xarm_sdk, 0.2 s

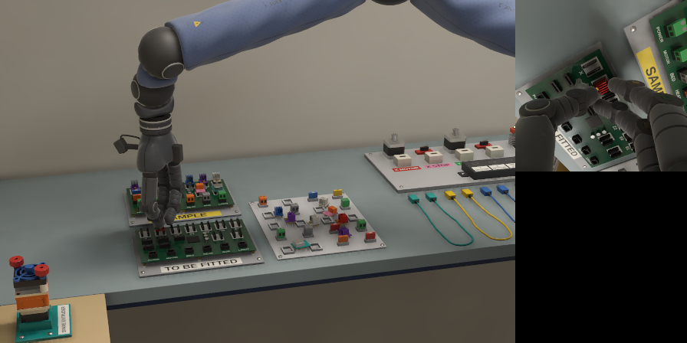R 952 51 47, -1 -1 -100, 22 -98 1, 2, tips 0 -15 175, 15 18 178, -15 0 172. Base. Camera 6 1235 774, 48 -78 -39, -85 -52 -1
arm.set_servo_cartesian([952.2, 50.9, 47.3, 179.6, 0.5, 12.4])
arm.set_gripper_position(10)
arm.move_thumb(0.0, -14.9, 175.3)
arm.move_index(15.2, 18.3, 178.2)
arm.move_middle(-15.2, 0.4, 172.3)
base.move(0.0, 0.0, 0.0)

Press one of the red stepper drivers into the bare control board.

arm.set_servo_cartesian([942.5, 44.2, 65.8, 179.5, 0.6, 12.4])
arm.set_gripper_position(30)
arm.move_thumb(0.0, -16.0, 174.9)
arm.move_index(15.2, 19.4, 178.1)
arm.move_middle(-15.2, 6.6, 174.0)
base.move(-0.2, 0.0, 0.0)
